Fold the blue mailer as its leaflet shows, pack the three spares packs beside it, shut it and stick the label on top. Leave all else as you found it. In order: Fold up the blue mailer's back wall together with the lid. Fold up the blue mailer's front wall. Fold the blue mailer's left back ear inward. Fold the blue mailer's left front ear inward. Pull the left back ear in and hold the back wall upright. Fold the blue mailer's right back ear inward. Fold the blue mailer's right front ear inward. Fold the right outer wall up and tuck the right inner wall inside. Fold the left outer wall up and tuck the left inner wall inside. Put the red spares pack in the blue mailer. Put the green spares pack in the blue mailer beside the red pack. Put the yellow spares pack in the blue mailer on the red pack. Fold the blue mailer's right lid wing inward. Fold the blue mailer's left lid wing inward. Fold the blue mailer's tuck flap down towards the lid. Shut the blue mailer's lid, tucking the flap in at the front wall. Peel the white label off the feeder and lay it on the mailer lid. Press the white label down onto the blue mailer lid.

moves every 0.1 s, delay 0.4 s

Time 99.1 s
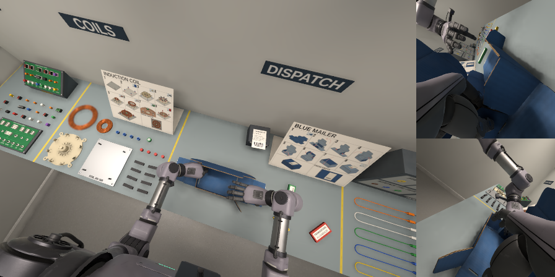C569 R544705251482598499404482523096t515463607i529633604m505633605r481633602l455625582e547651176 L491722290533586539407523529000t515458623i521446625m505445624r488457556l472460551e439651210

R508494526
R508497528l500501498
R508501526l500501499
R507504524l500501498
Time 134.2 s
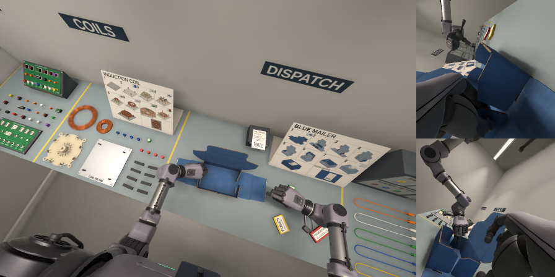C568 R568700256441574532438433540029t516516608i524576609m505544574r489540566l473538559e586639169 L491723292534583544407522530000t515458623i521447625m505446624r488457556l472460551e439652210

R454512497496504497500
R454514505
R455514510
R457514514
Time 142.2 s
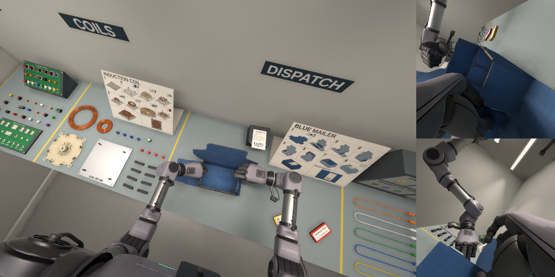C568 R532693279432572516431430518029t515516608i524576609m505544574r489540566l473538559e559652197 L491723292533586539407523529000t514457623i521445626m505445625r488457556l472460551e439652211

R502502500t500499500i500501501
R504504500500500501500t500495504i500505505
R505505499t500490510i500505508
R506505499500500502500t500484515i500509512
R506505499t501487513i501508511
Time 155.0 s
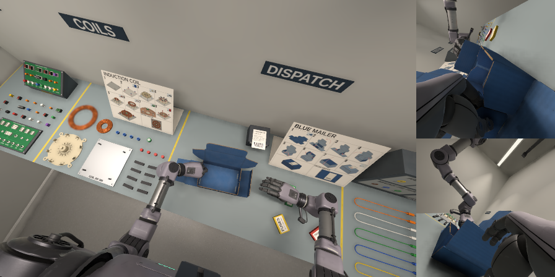C568 R570709264434570529437428529067t515508624i524589626m505590625r485590622l464586610e585644193 L491723292533586539407522529000t514457623i521446626m505445625r488457556l472460551e439652211

R468494507500496500500
R467494506500495500500
R467497506499495500500
R469499506498496496500
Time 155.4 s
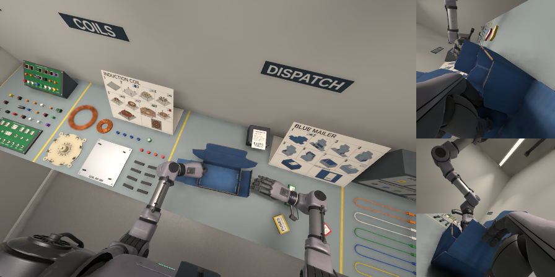C568 R560709266434570527436428528068t515506624i524589626m505588625r486589622l464586610e578646192 L491723292533586539407522529000t514457623i521446626m505445625r488457556l472460551e439652211

R470500506497496492500t500501500i500499500m500498500r500499500l500500499
R475501505496496488500t500504500m500499500r500498500
R479502505496496486500t500509500i500496500m500498500
R487507503497498490500t500501500i500499500l500501500
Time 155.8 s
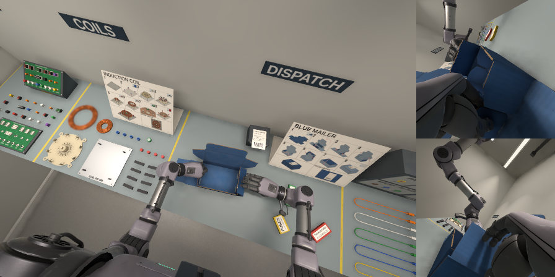C568 R546708268434572522433430524067t515506624i524588626m505588625r486588622l464586610e569650192 L491723292533586539407522529000t514457623i521446626m505446625r488457556l472460551e439652211

R494513501498500494500t500501500i500499500m500498500r500499500l499504499
R498515500498500494500m500499500r500497500l500501499
R498513500498500492500t500501500i500498500m500498500r500499500l499502499
R496511500497499489500t500503500i500495500m500495500r500496500l500498499
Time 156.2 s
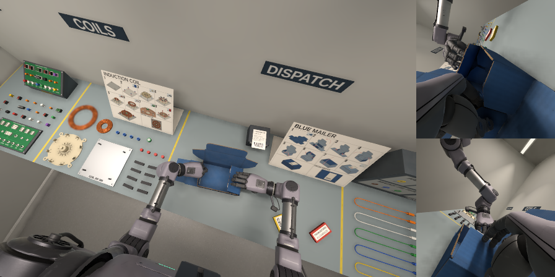C568 R538709270446583515421444524059t515512624i524585626m505586625r486587622l464583611e559652191 L491723292533586539407522529000t514457623i521446626m505445625r488457556l472460551e439652211

R495511501496499487500r500496500l501497499
R496511501496500487500t500503500i500499500m500499500r500495500l501495500
R497512500497500488500t500506500i500499500
R498513499497500490500
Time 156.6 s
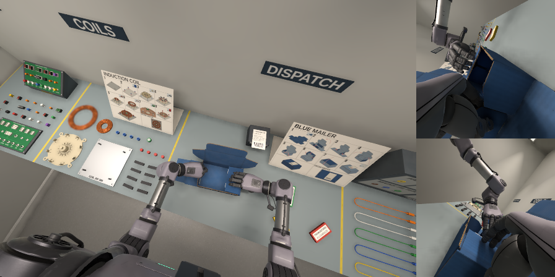C568 R537716270458590511414456525057t515511624i524583626m505584625r486584622l464584610e554653193 L491723292533586539407522529000t514457623i521446626m505446625r488457556l472460551e439652211

R499512499497500491500t500507500i500496500m500497500l501497500
R500511499497500492500i500495500r500498500
R500509500498500493500t500505500m500496500r500499500l501496500
R502508500499500494500t500505499i500496500m500496500r500498500l501496500
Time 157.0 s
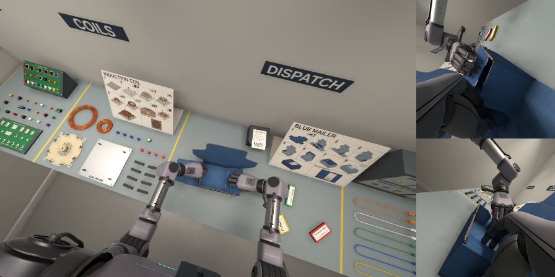C568 R536720270471595507408470527053t515516624i524582625m505584625r486581622l465580610e546653194 L491723292533586539407522529000t514457623i521446626m505445625r488457556l472460551e439652211

R503506499499500496500t500505499i500496500m500496500
Ri500495500m500496500r500498500l501497500
R501501499500500499500t500504500l501497500
Rt501504499i500495499m500496499
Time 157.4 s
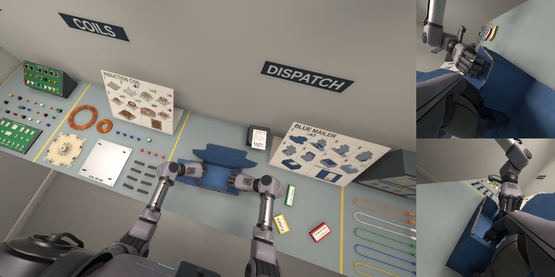C568 R537724270481598505406480528044t515521624i523578626m505580625r486580622l466576610e542653195 L491723292533586539407522529000t514457623i521446626m505445625r488457556l472460551e439652211

Rt501506499i500495499r500498500l501497500
Rt501507499i500494499m500496500 Lt506472485
R500500500t501508499
Rt501509498i500495499m500497500r500498499l500499500
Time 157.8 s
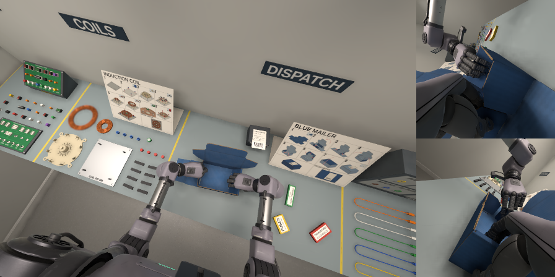C568 R538725270483598504406482528037t515525624i523575626m505577625r486578622l467573610e541653195 L491723292533586539407523529000t514457623i521446626m505445625r488457556l472460551e439652211

Rt501511497i500494499m500496499r500498499
Rt501512497i500493499m500496499l500499500
Rt500512497m500496499r500499500
Rt500512497i500494499m500496499
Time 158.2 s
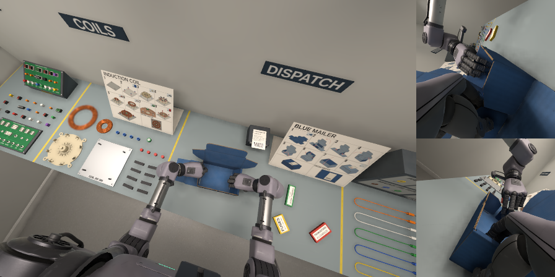C568 R538725269483598504406483528031t515527624i523572625m505574625r487576622l467571610e541653195 L491723292533586539407523529000t514457623i521446626m505446625r488457556l472460551e439652211

Rt500513497i500493499m500496500r500499500l500499500
Rt501513497i500493499r500498500
Rt501515495i500492498m500496499l500499500
R499500500500499500500t501517495i499491498m500495499r500498500l500499500
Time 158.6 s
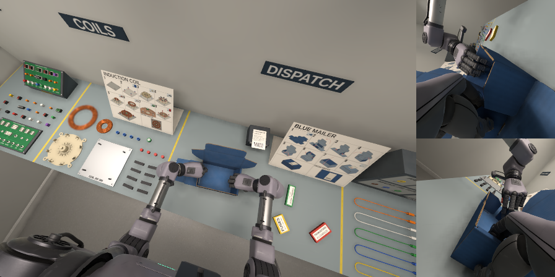C568 R538725269483598504406483528023t515531623i522568625m505570624r487574621l467570610e541653195 L491723292533586539407522529000t515458623i521445626m505446624r488457556l472460551e439652211

R499500500500498500500t501518494i499490497m500494498r500498500
R500501500500498500500t502519494i499489498r500498500l500499500
R500501500500498500500t502520493i499488497m500493498r500498500l500498500 Lt504472486
R501500499500498500500t502521492r500498500
R501500499500498500500t502522492i499486496m500492498r500498500l500498500
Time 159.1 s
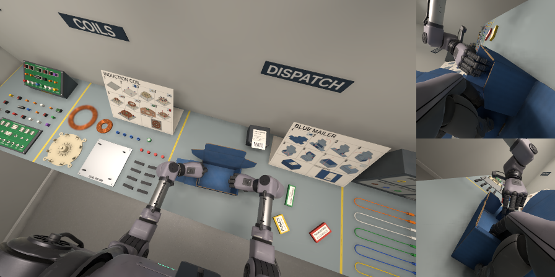C568 R538725269483599504405483527021t515532623i522568625m505569625r487572621l467570610e541653196 L491723292533586539407522529000t515457623i521445626m505446624r488457556l472460551e439652211

R501501499500498500500t502523491i499485496r500497500l500498500
R501501499500498501500t502524490
R502500499500498504500t502525490i499484495m500491497l500497499
R502500498501499506500t502526489i499483495r500497499
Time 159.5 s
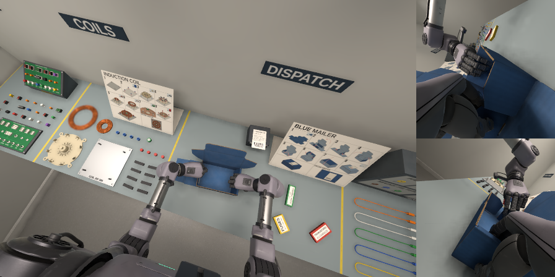C568 R538725269483598503405483524021t515533623i522568625m505569625r487570621l467568610e542653196 L491723292533586539407522529000t515458623i521445626m505446624r488457556l472460551e439652211

R502500499502500507500t502527489i499482494m500490497
R502500499502500508500t502527488i499482494m500490497r500497499l500499500
R502499500502500508500
R500499500501500507500i499484495r500498500l499498500
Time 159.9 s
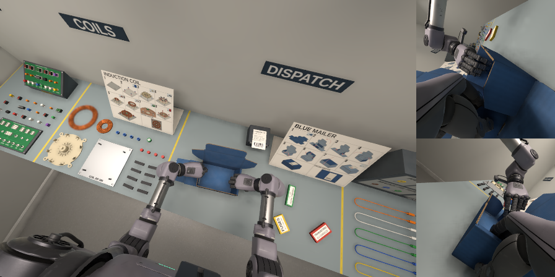C568 R539725269478598504405478522018t516534623i522567625m505568625r487569621l468567609e545653197 L491723292533586539407522529000t514458623i521445626m505446624r488457556l472460551e439652211

R498500501500500501500
R498501502499500495500
R497502501499500492500
R497502501498500492500t501524489m500494498r500498500l499498500
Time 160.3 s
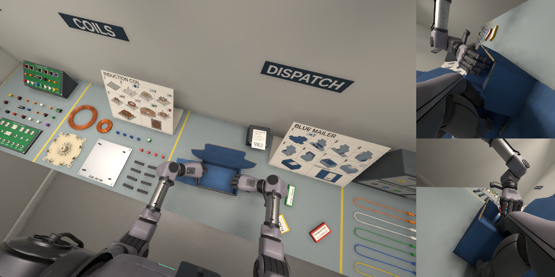C568 R539725268468595506408468521010t516539622i522563624m505563624r488566620l468567609e550653198 L491723292533586539407522528000t514458623i521445626m505446624r488457556l472460551e439652211

R497502501498500492500
R497502500498500492500
hold
hold
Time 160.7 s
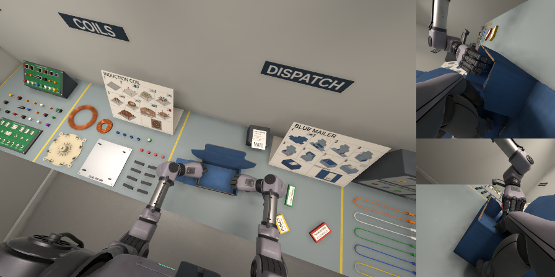C568 R539726269477597504405477522008t516539622i522562624m505562624r488564620l468565609e546653197 L491723292533586539407522528000t514458623i521445626m505447624r488457556l472460551e439652211

Rr500498500l500499500
L500500500
R498502500500500502500
R499501500501500505500
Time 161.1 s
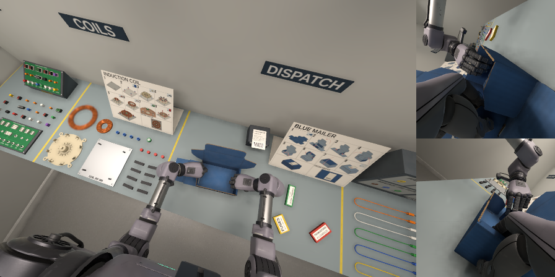C568 R539726269484599502404483522007t515539622i522561624m505562624r488563621l468564609e542653197 L491723292533586539407522528000t515458623i521445626m505447624r488457556l472460551e439652211

R499500500502501508500t502524489i499487496m500495499r500498500 Lt503471485m500514491
R500499500503501509500l500499500
R501497500503500509500t502522490l500499500
R501497500502500510500m500495498r500497499l500499500
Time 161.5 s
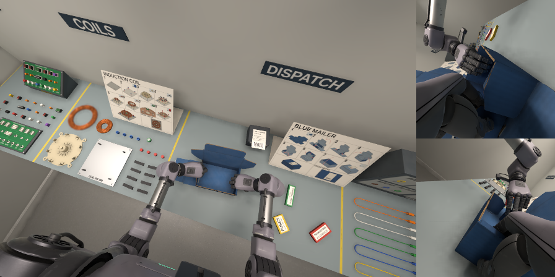C568 R539726269480598503404480522004t515541621i522559624m505561623r488562621l468564609e544653197 L491723292533586539407522528000t515458623i521445626m505447624r488457556l472460551e439652211

R500497500502501511500t502523489
R501497500503501511500t502525488m500497498
R501497500503501509500i499489496m500498499r500499500l500498500
hold
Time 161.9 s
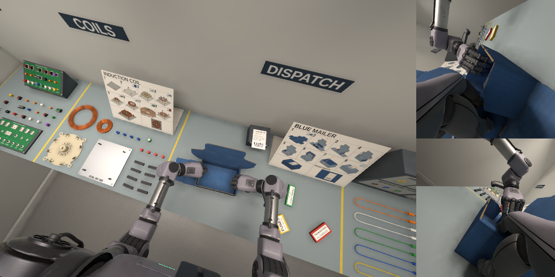C569 R539725267467594506408466522005t514539622i521558624m505559624r488560621l468565609e549652196 L491722291533586539407522529000t514458623i521445626m505446624r488457556l472460551e438651211

R500499500501501504500i500491497m500499500l500498500
hold
hold
R499499501500500500500
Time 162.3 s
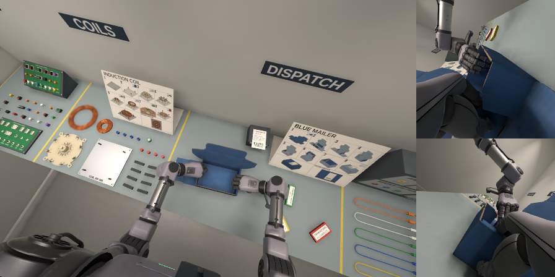C569 R539724267462592508411461522006t514537623i521558624m505559624r488560621l468566609e552652196 L491722291533586539407523529000t514457623i521445626m505446624r488457556l472460551e438651210

R498500501499501496500
R497501500499501494500
R497502500499501493500t504527487r500498499l500498500
R497502500498500493500t504527488i499488496m500495499l500498500
R497502500497500492500l499498500
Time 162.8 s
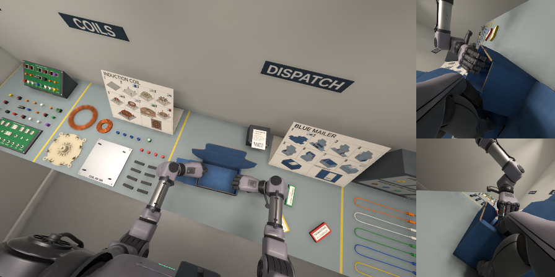C569 R539724267466594507409466523005t514538623i521558624m505559624r488560621l468566609e550652196 L491722291533586539407522529000t514458623i521445626m505446624r488457556l472460551e438651210

R498503500497500491500l499498500
R498503500498501491500i499487495
R498503500499501494500m500494497
Rl500499500
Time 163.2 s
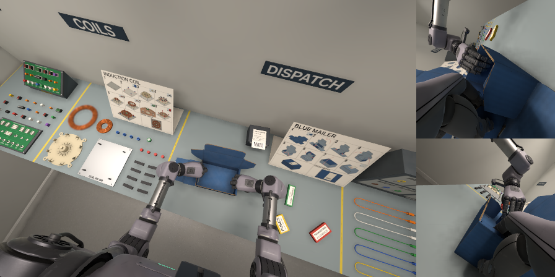C569 R538725267478597504406477524004t514540623i521559625m505559625r488561621l468564609e544652195 L491722291533586539407522529000t514458623i521445626m505447624r488457556l472460551e438651211

hold
hold
Rt502514495i500493498m500497499r500499500
Rt500501500i500499500m500500501r500499500
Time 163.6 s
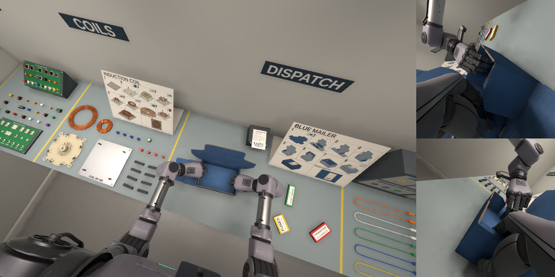C569 R538725267486599503404486525004t514540623i521559625m505559624r488560621l469563609e540652195 L491722291533586539407522529000t514458623i521445626m505447624r488457556l472460551e438651211

Rt500499500i500501500m500501500r500501500l500501500
Rl500502500
Rt500500499i500501499m500501499r500502500
Rt500500499i500502500m500502500r500502500l500502500
Rt500496499i500505500m500505500r500505500l499505500
Rt501488501i501509501m500509501r499509500l498508500
Rt501484501i501510501m500509501r499510501l498508500
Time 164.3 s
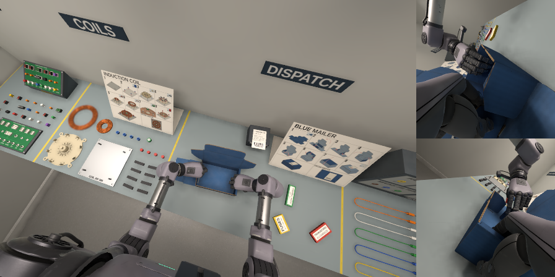C568 R538726268486599503404486524008t514537623i522560625m505560625r488561621l468564609e540653196 L491723292532586539407522528000t514458623i521445626m505446624r488457556l472460551e439652211

Rt501488501i501506500r499506501l499505500
Rt501495501i500502500m500502500l500501500
Rr500499500l500499500
R501491501501501503500t500501500
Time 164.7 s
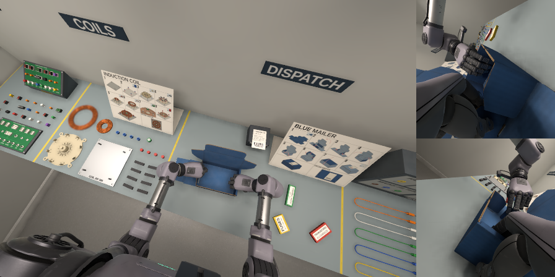C568 R538726268486599503404486524022t514530623i522567625m505567625r487568621l467570609e540653196 L491723292533586539407522528000t514457623i521445626m505446624r488457556l472460551e439652211

R502474503502505509500t500501500
R505462502503506514500i500501500
R508458500504503516500
R511468500504501513500
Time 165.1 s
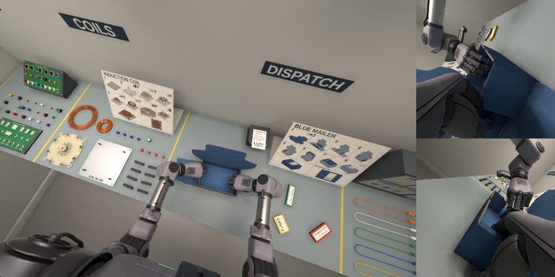C568 R538726268485599503404485524034t515522624i523570625m505571625r487572622l467573609e541653196 L491723292533586539407523529000t514457623i521445626m505446624r488457556l472460551e439652211

R516487502503500507500
R514501502
R508503501500500501500
R502501500
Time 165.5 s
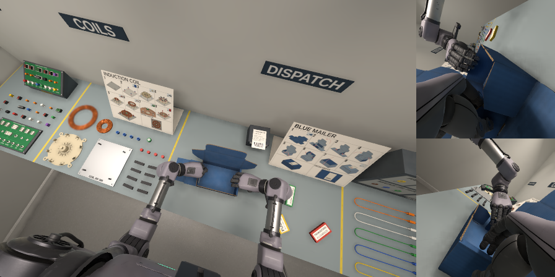C569 R540710268468594509410466529033t515523624i523571625m505571625r487571622l467572609e551652187 L491722291533586539407523529000t514457623i521445626m505446624r488457556l472460551e438651211

hold
hold
R500504500
R501508499
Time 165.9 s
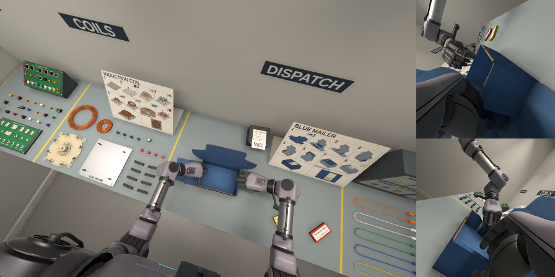C568 R544710270464593510412462528034t515523624i523571625m505571625r487571622l467572609e556652190 L491723292533586539407523529000t514457623i521445626m505446624r488457556l472460551e439652211

R501509499
R501509499
R501509499 Li499518491m500514492
R502512498
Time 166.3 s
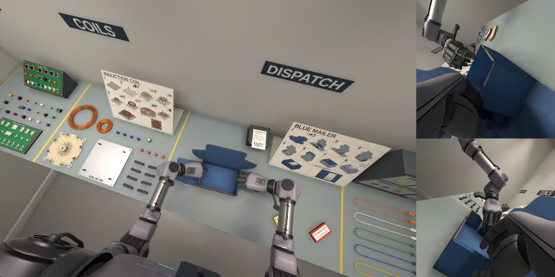C568 R544711270464593510412462528034t515523624i523571625m505571625r487571622l467572609e556652190 L491723292533586539407522529000t514457623i521445626m505446624r488457556l472460551e439652211

R502515497499501499500i500499500
R502516497i500498500m500497502
R501516497i500496500
R501514497m500495503
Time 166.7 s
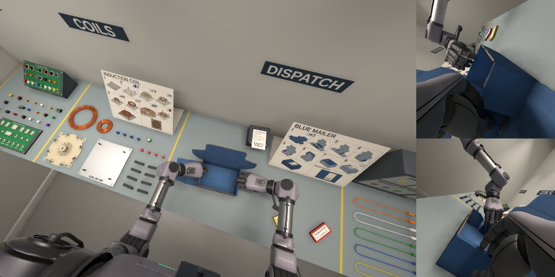C568 R544713270463592511412461527035t515523624i523572625m505573624r487571622l467572609e557652191 L491723292533586539407523529000t514458623i521446625m505446624r488457556l472460551e439652211

R501510497i499494500r500497501
R501505498m500494503
R500505498i499493499m500494503
Rm500494502
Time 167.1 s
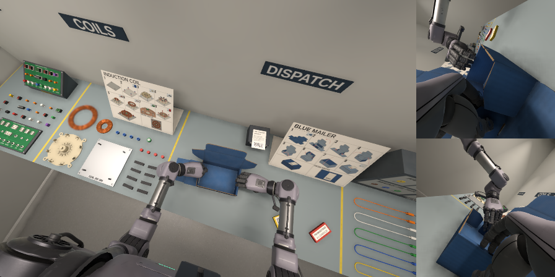C568 R545714270461591513413459527037t515522624i523574626m505574623r487573621l467572609e558652190 L491723292533586539407523529000t514457623i521445625m505446624r488457556l472460551e439652211

Rm500494502r500501499
hold
R501507497
R501500498
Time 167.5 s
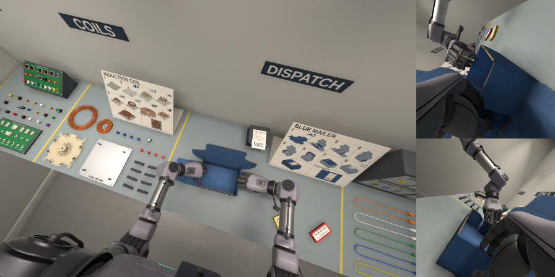C568 R545713270462592512413460528034t515522624i523571626m505572625r487570622l467572609e557652190 L491723292533586539407523529000t514457623i521446625m505446624r488457556l472460551e439652211

R500494499498499497500i500498500m500494500
R493494499497498495500i500501500
R487499498497497493500t500502500i500499500m500492498r500499500l500498500
R484505498498497493500i500501500m500499498r500496500l501496500
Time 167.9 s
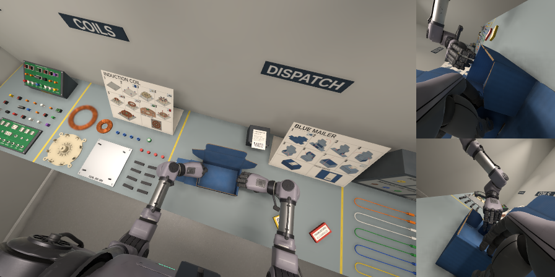C568 R545712270463592512412461528032t515522624i522568625m505572628r487571621l467572609e558652190 L491723292533586539407523529000t514457623i521446625m505446624r488457556l472460551e439652211

R487509498498498493500t500505499i500498500l501496500 Lt503478490i499513494m500511494
R493513499498498493500t500501500i500500501m500503499r500500501l500499500 Lt501492497i500504498m500504498
R497515500498498493500t500504500i500498500m500501500r500498500l501497500 Lt500501500i500499500m500500499
R498514500498499494500i500496500m500496500r500495500l501495500 Lm500499500
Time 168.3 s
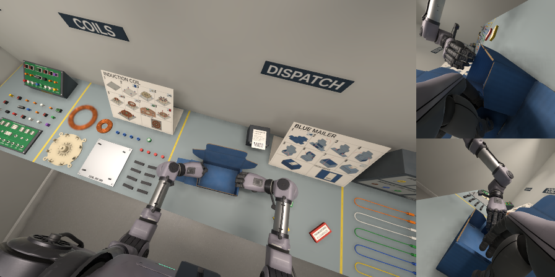C568 R541712269470595507408469526027t515524624i522567625m505563626r487570621l467571609e550653190 L491723292533586539407522529000t514457623i521446625m505445624r488457556l472460551e439652211

R498511500499499495500t500504500i499494499 Lt500501500i500499500
R499508500499498497500t500504500i500495500m500496500r500495500l501495500
R500504501500498498500t500504500i500496500m500496500r500495500l501495500 Lt500502500i500497500m500498500
R500503500500498499500t500504500i500497500m500496500r500495500l501495500 Lt500508500i501494500m500493500r500501503l500501502
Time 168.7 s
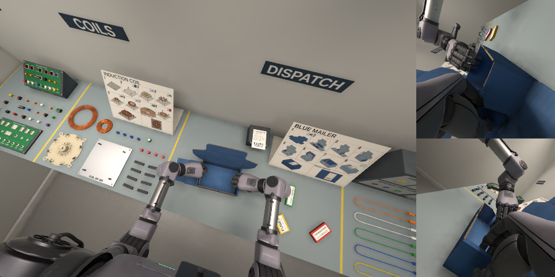C569 R539717267479598504406479525023t515527624i522566625m505565625r487567622l468566609e543652192 L491722291533586539407522529001t514459624i521444625m505444625r488457556l472460551e438651211

R499503499t500504500i500496500m500496500r500495500l501495500 L499499499t501505500i500499500m500497500r500502504l500501504
R500503500500498499500t500499500i500496500m500496500r500495500l501495500 L496489495t501506500i500497500m500496500r500501505l500501504
R499503500i500496500m500496500r500495500l501495500 L491478490t501503501r500501505l500501505
R499503500500498499500i500495500m500495500r500495500 L483469486t500506501i501494500m500494501r500501505l500501504
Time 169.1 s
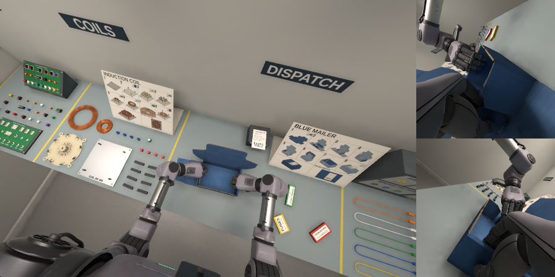C568 R539720268482598503404482522013t515532624i522560625m505559625r488560622l469560609e542653195 L491723292533586539407523529006t514462624i522441625m505441625r488457557l472460551e439652211

R499504499499498499500i500495500m500495500r500495500l500501500 L478466487499500500500t500508501i501492500m500492501r500501504l500501504
Ri500495500m500496500 L473472493496501499500t500510500i501490500m500490500
R500501500t501513497i500496498m500499499r500496500l500499500 L469484501491501498500t500512500i501489500m500489500
Rt503526491i499490495m500496497r500497499 L467499509486502498500t500510500i501491500m500491500r500500501
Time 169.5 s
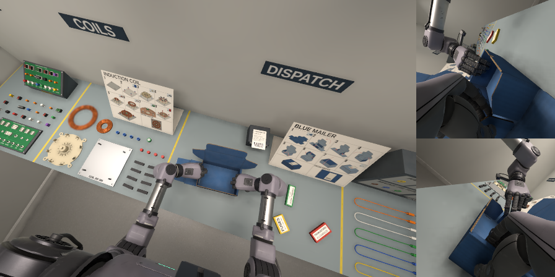C568 R539721268483599502403483519009t515531624i521555625m505555625r489554622l470555609e541653196 L487715288533586539407522528016t515468624i522438625m505437625r489459563l473462557e435651205

Rt504535484i499486492m500494495r500495498 L466510514482502498500m500495500
Rt504532485i499484492m500492495r500494497l500497499 L465514518481502497500
Rt504531486i499482492m500490496 L465515518481502497500
Rm500490496 L466515517481502497500
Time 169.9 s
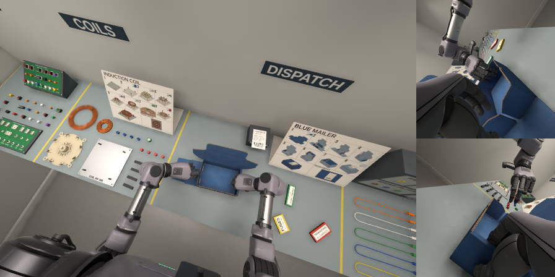C569 R538721267484599502403484519005t515533624i521553625m505553625r489552622l470555609e541652195 L475707286535590528408527528042t515481625i523425625m505424625r489460565l473462559e418648207

L468514516482502498500
L479509510489501499500
hold
hold
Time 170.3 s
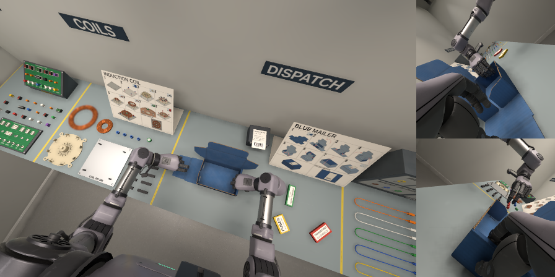C568 R539722268484599502403484518004t515535624i521554625m505553625r489551622l471552609e541653197 L460714293539592501410538520046t515484625i523423625m505422625r489460566l473462559e408647228

L501500500
hold
hold
L501500500
